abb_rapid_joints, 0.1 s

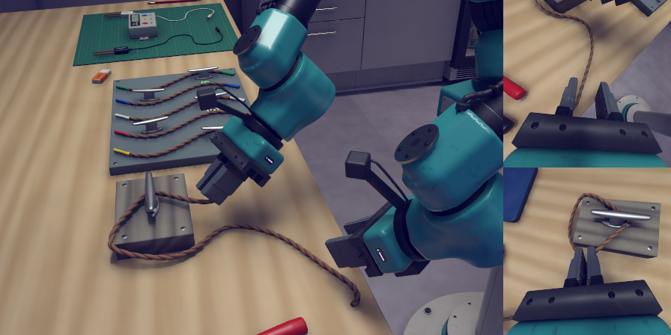R joints -18 59 70 97 -25 76, 818 25 918, 77 3 -64, 6 -100 2, 6. L joints 7 45 85 47 44 71, 706 207 908, 31 -73 -61, -92 -40 1, 32. Camera 1045 661 1383, -35 -77 -54, -90 43 -3
T_ROB_R: MoveAbsJ [-18.3,59.0,70.1,97.1,-25.0,76.1], vmax, fine, tool0;
T_ROB_R: g_MoveTo 6.2;
T_ROB_L: MoveAbsJ [6.6,44.7,84.8,46.8,44.1,70.7], vmax, fine, tool0;
T_ROB_L: g_MoveTo 32.0;

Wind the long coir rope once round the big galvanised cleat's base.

T_ROB_R: MoveAbsJ [-18.3,59.0,70.1,97.2,-24.9,75.9], vmax, fine, tool0;
T_ROB_R: g_MoveTo 0.0;
T_ROB_L: MoveAbsJ [7.4,47.2,83.0,47.9,44.0,69.1], vmax, fine, tool0;
